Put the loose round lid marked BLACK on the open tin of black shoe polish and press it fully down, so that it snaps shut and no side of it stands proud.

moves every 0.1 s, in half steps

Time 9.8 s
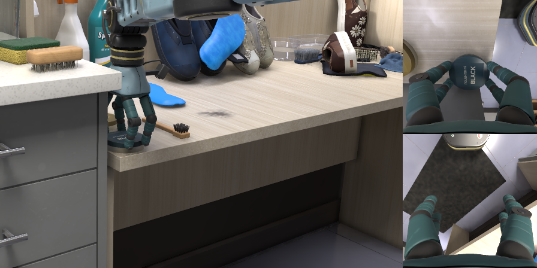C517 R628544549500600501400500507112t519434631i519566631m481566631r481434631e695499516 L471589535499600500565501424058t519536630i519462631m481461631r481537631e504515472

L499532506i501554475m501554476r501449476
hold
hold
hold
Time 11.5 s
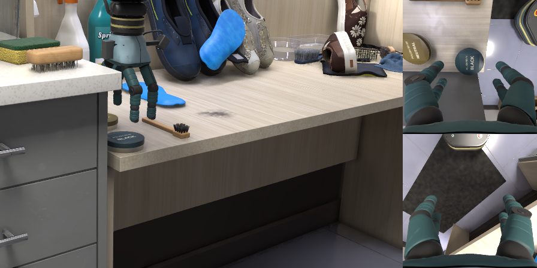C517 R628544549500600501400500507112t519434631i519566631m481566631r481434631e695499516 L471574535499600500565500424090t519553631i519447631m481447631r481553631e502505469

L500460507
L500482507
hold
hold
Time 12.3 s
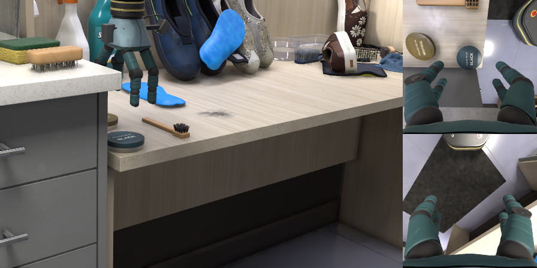C517 R628544549500600501400500507112t519434631i519566631m481566631r481434631e695499516 L471568535500600500565500424090t519553631i519447631m481447631r481553631e502503469

hold
hold
hold
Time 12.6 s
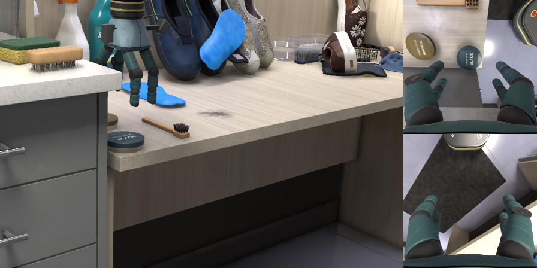C517 R628544549500600501400500507112t519434631i519566631m481566631r481434631e695499516 L471568535500600500565500424090t519553631i519447631m481447631r481553631e502503469

hold
hold
hold
hold
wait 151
done
